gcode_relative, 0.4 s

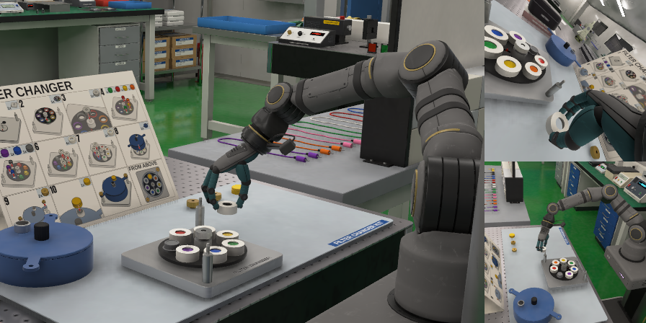R 554 -126 72, 0 -1 -100, 68 73 0, 32, tips 13 17 104, 20 61 105, 5 61 105. Base. Camera -357 995 537, 60 -76 -26, -78 -63 4

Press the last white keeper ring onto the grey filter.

G91 G1 X-13.4 Y62.4 Z43.7 A0.2 B0.2 C-6.4 S16.9
